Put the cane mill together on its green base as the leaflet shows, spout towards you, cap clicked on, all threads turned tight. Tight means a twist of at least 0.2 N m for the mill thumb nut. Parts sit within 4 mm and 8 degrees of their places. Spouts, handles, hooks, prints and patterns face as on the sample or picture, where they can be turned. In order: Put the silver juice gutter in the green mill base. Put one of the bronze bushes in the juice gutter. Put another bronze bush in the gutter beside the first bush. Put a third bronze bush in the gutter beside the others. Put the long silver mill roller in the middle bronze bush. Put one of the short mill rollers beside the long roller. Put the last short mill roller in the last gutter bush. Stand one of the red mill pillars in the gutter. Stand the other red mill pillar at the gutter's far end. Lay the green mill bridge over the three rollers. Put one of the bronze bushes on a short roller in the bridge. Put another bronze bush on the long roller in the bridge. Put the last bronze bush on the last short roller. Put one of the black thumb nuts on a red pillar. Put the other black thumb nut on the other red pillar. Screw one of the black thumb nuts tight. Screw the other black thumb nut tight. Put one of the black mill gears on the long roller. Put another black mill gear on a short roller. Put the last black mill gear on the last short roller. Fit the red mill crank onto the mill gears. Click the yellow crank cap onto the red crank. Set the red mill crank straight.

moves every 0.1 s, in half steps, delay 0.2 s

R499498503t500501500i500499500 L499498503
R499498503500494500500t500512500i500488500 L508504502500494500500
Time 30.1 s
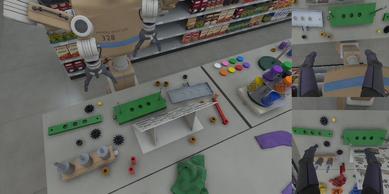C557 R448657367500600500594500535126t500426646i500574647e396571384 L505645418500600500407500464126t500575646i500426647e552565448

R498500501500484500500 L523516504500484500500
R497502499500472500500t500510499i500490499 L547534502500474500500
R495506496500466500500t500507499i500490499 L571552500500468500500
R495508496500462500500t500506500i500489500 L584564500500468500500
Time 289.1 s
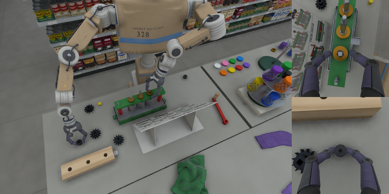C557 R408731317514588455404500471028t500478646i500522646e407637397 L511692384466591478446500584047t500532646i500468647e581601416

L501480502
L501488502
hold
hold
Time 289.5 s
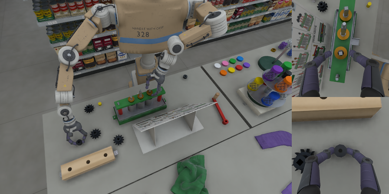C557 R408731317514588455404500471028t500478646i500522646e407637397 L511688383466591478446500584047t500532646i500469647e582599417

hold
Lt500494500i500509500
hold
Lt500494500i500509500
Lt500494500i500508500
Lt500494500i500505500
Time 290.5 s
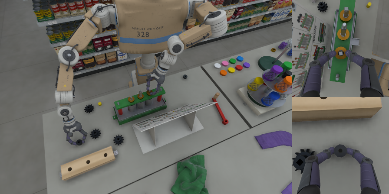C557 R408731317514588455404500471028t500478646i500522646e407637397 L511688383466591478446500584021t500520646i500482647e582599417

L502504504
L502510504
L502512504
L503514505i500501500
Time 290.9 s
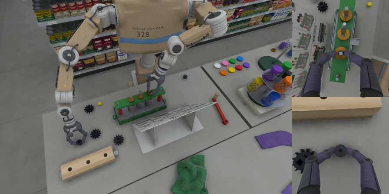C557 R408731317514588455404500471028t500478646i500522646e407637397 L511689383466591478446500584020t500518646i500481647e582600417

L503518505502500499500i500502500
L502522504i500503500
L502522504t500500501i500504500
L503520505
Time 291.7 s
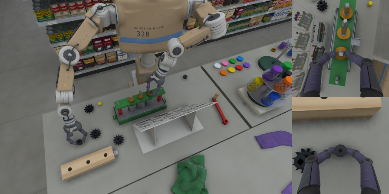C557 R408731317514588455404500471028t500478646i500522646e407638397 L511691383465591477446500584020t500519646i500482646e582601416

R517442514 L505462509501492497500t500500499i500500501
R537424530 L507444512500480500500t500502500i500498500
R558422548503498501500 L516442521500468500500t500510500i500490499
R572428556 L528452526502462499500t500512500i500488499
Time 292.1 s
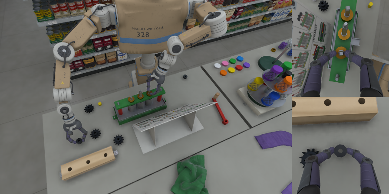C557 R413720321514588454404500471028t500478646i500522646e400629400 L512684384468591475438500579023t500520646i500481647e582597417

R575434555503496501500e477454517 L535460526502460499500i500490500
R576436556e483460511 L539468526502460499500
R574440556502496499500e490464508 L544474526501460497500e504486507
R575440557502494499500 L548480526501460497500e507474512
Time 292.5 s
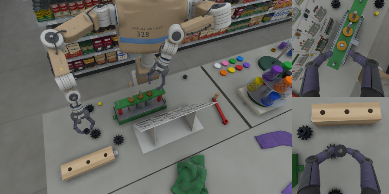C557 R425709330514588455405499470028t500478646i500522646e393618404 L518678388475592469421499561044t500531646i500470647e584590420

R573440558503492501500 L551486527502460499500i500499500
R571440559503492501500 L553492526502460499500
R575442562502492499500 L556498527502460499500
R576446563502492499500 L557504526502460499500
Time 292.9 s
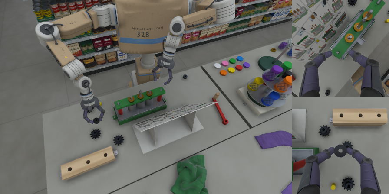C557 R440697342516589456406499465028t500478646i500522646e392612406 L528675393485592464407500537045t500531646i500469647e586586422

R575448566502492499500 L559508525502460499500
R574454569500490500500 L559514525502460499500
R575460571499490498500 L559518525504460498500
R568478566499492498500 L559522525504460498500
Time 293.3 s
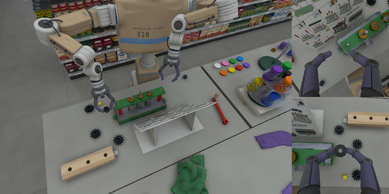C557 R454687354519588457408500460028t500478646i500522646e394607404 L540677397496593462400500510045t500531646i500469647e589585423

R554494553500494500500 L556524524502460499500
R532502533500494500500 L556528524503460501500e504504498
L556530527503460501500e496494502
L556532527503460501500e498498501
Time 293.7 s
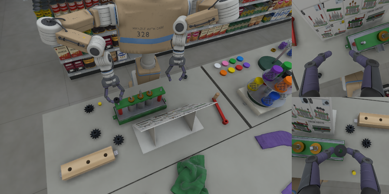C557 R465684365521588457411500455028t500478646i500522646e401604400 L552682402506593464402500482045t500531646i500469647e590586423

L554534528502460499500e503516494
L552536529503460501500e508530489
R504496503 L551538531503460501500e511532487
L550540534503460501500e511532487
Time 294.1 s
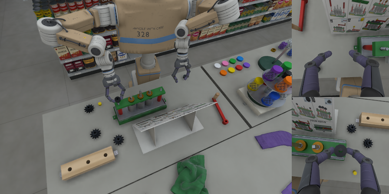C557 R465685365522588457411500455028t500478646i500522646e400604400 L563690407515594469411500455045t500531646i500469647e590588422

L548540533503460501500
L543540533503460501500
L541542537503460501500
L538542541501460502500
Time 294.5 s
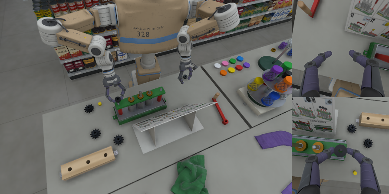C557 R465685365522588457411500455028t500478646i500522646e400604400 L574699415523595477429500429045t500531646i500469647e593595419

L536540544501462502500
L532540546501460502500
L530538547502460504500
L525536550502460504500
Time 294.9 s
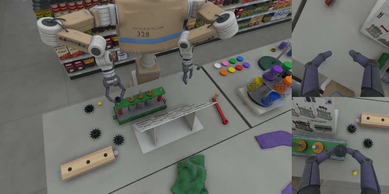C557 R465685365522588457411500455028t500478646i500522646e400604400 L581708423527595485452500412045t500531646i500469647e595604417

L522534552501462502500
L516532555501460502500
L513528557501462502500
L508526560499460503500
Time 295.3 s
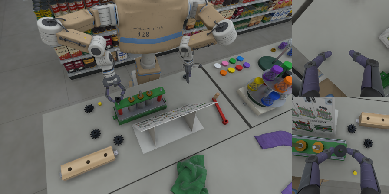C557 R465685365522588457411500455028t500478646i500522646e400604400 L584715434528596494478500402045t500531646i500469647e597612417

L503522560499462503500
L498516556502460504500
L497512552502460504500
L498506538499464503500
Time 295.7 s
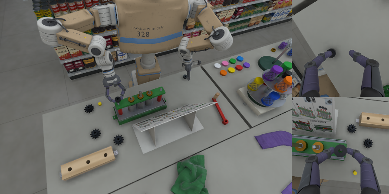C557 R465685365522588457411500455028t500478646i500522646e400604400 L585720444527596500502500400045t500531646i500469647e596620416

L498502526498472501500
L498500513500484500500
hold
hold
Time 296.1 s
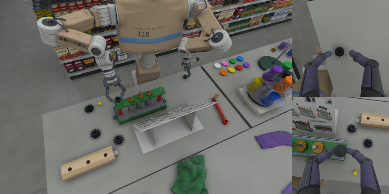C557 R465685365522588457411500455028t500478646i500522646e400604400 L584721450526597505522500402045t500531646i500469647e597622417

L502498504
hold
hold
hold
R501498502
hold
hold
R502498504
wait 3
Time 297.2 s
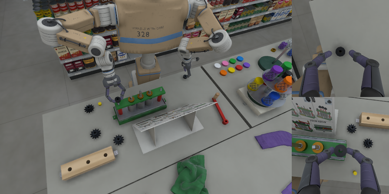C557 R465685365522588457411500455028t500478646i500522646e400604400 L584721450526597506522500402045t500531646i500469647e597622417

hold
hold
R500502500501500502500
R501508497
R502508499
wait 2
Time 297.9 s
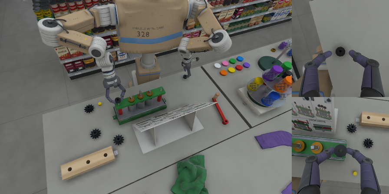C557 R465687364521588458411500455028t500478646i500522646e401605399 L584721450526597506522500402045t500531646i500469647e597622417

hold
R501498502
R501502502502500499500
R501504502
R502504504
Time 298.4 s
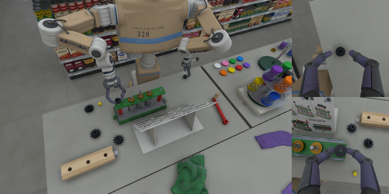C557 R465687364521588458411500455028t500478646i500522646e401606400 L584721450526597506522500402045t500531646i500469647e597622417

R502506504
R502508504
hold
hold
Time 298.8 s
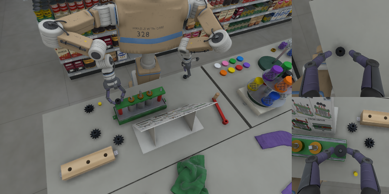C557 R465689364522588459411501455028t500478646i500522646e401607399 L584721450526597506522500402045t500531646i500469647e597622417

hold
hold
hold
hold
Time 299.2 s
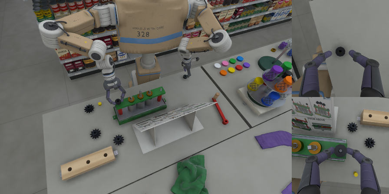C557 R465689364522588459411501455028t500478646i500522646e400607399 L584721450526597506522500402045t500531646i500469647e597622417

R502504504e507496496 L499502503502494495500
R502510504498500501500e509498495 L498504501503488489500
R501508502e506506494 L496506500503486485500
L498508501505486484500
L498508501505486484500
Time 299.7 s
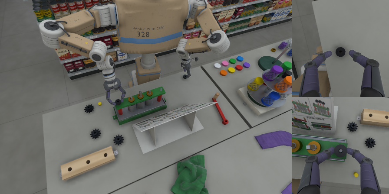C557 R465691364521588458411500455028t500478646i500522647e401607399 L584722449531595509528500404045t500531646i500469647e592624416

L498510501505486484500
L498516501506488485500
L500526500505492488500
L501532502502496492500
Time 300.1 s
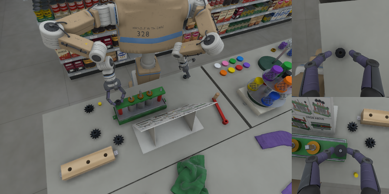C557 R465691364521588458411500455028t500478646i500522647e401607399 L583725449541589517538500408045t500531646i500469647e587627415

L502532504
L501520502498500501500
hold
hold
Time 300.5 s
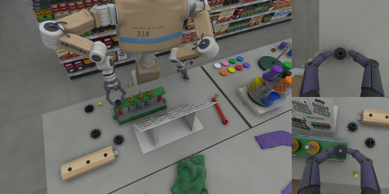C557 R465691364521588458411500455028t500478646i500522647e401607399 L583730449543588519539500408045t500531646i500469647e584633416

hold
Rt500506498i500491497 Lt500489500i500512500
Rt500501500i500499500
Rt500498500i500502500 Lt500489500i500512500
Rt500496500i500504500 Lt500498499i500504498
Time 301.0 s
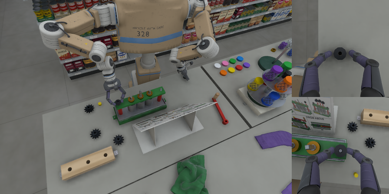C557 R465691364521588458411500455029t500477646i500523647e401607399 L583730449543588518539500408031t500524646i500476647e585632416

Rt500494500i500506500 Lt500495498i500510496
L502500504t500491496i500516494
Ri500503500 Lt500490496
Lt500488496i500516495
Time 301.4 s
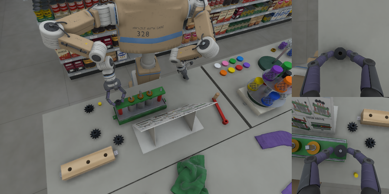C557 R465691364521588458411500455039t500472646i500527647e401607399 L583730449543588518539500408029t500524646i500477646e585632416

hold
Lt500489497
Lt500493498i500511497
Lt500496499i500507498
hold
L502488499500504500500
